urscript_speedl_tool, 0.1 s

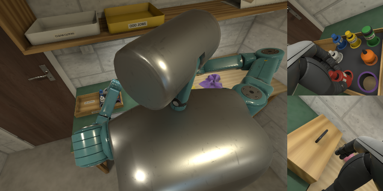R 202 605 631, 0 100 0, -27 0 96, 96, tips 15 -12 123, 21 106 124, 4 106 125. L -277 714 615, 0 100 2, 88 1 -48, 21, tips 15 -27 124, 21 -64 125, 4 -63 125. Base. Camera 1609, -4 75 66, 100 6 0

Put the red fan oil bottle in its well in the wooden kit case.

speedl(in_tool([0.000, 0.000, 0.000, 0.00, 0.00, 0.00]), a=5) # right
rq_move(0) # right
set_thumb([0.000, 0.000, 0.000]) # right
set_index([0.000, 0.000, 0.000]) # right
set_middle([0.000, 0.000, 0.000]) # right
speedl(in_tool([-0.009, -0.063, 0.066, 0.00, 0.02, -0.20]), a=5) # left
rq_move(240) # left
set_thumb([0.004, -0.015, -0.005]) # left
set_index([-0.004, 0.010, -0.004]) # left
set_middle([0.000, 0.000, 0.000]) # left
set_base([0.000, 0.000, 0.00])
